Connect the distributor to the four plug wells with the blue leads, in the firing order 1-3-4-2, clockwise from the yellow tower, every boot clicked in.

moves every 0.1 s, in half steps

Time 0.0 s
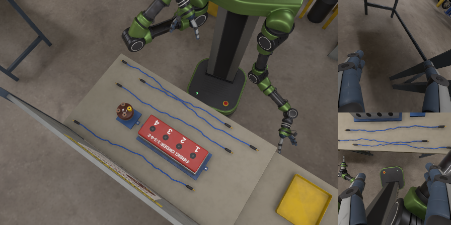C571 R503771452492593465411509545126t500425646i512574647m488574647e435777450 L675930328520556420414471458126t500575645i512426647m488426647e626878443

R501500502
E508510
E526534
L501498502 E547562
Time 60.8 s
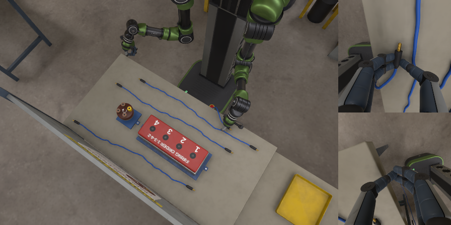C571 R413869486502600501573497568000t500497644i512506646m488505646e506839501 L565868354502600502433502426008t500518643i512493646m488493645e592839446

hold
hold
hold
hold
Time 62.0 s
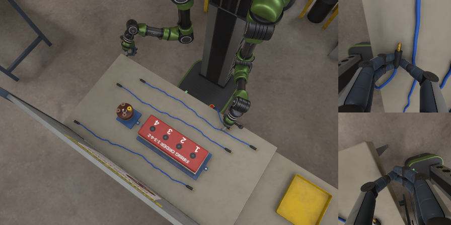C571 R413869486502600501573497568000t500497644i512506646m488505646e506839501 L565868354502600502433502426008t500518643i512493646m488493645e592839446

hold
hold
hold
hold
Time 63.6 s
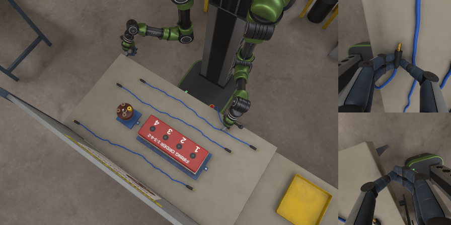C571 R413869486502600501573497568000t500497644i512506646m488505646e506839501 L565868354502600502433502426008t500518643i512493646m488493645e592839446

hold
R501496502t500498500i500502500m500502500 L502508503
R501494502t500485502i500513501m500513501 L502504503
R504488502t500473502i500524501m500524501 L502496503
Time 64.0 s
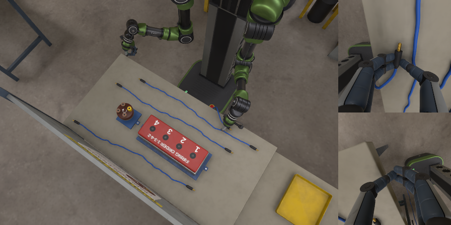C571 R413869486502600501573497568000t500493645i512509646m488508646e506839501 L565868354502600502433502426008t500518643i512493646m488493645e592839446

R504480502t500473500i500524500m500525500 L501484504501500502500
R506472501t500482499m500517500 L500462503499498506500
R504466499500498503500 L497438502498496511500
R505462494498496504500 L496412501497494520500
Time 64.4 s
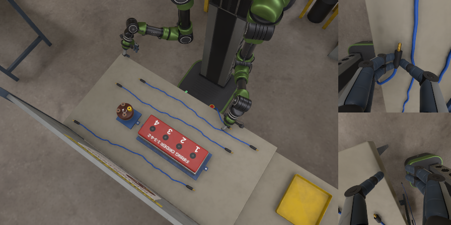C571 R413865486502600501573498568048t500467645i512531647m488532647e505839501 L565864354499600502433501425008t500518643i512493646m488493646e591839445

R505458487496494505500 L491392501496492525500
R503460480493492505500i500501500 L488372501494492533500
R503462473492492506500 L487358502492494537500
R502466469492490506500 L485348503491500539500
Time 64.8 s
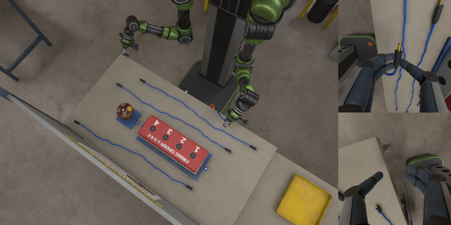C571 R413858483499600499570502571050t500466645i512533646m488533647e505839501 L563844354482598498438487423008t500518643i512493646m488493646e590839440

R500468466491490509500 L482344503488504538500
R499468464491490509500 L481346501490510534500
R498470462491490509500 L480352497490516531500
R499468464491490509500 L483354493491522526500
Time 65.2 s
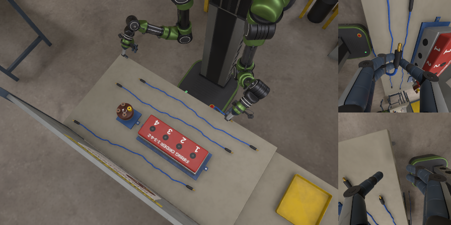C571 R413853477494600494566508575050t500466645i512533646m488533647e504839501 L559819354463593493439470427008t500518643i512492646m488493646e590838425

R501470463490490507500 L481352491489526520500
R501470463490490507500 L480346492485530513500
R499470464490490507500 L479338495479534508500
R499472464490490507500 L478336496472532502500
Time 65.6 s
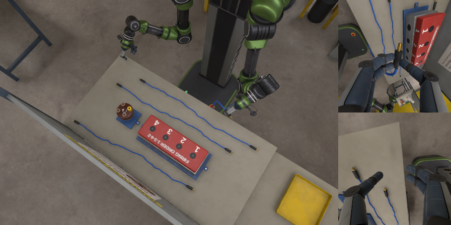C571 R413848470491599489561515578050t500466645i512533646m488533647e502839501 L555794352454588492431459441008t500518643i512492646m488493646e592831399

R500472466493492507500 L476336497464530498500
R501474467493494507500 L474342494458524496500
R501476467493496507500 L472346488450518496500
R502476469492496506500 L470348482446510497500
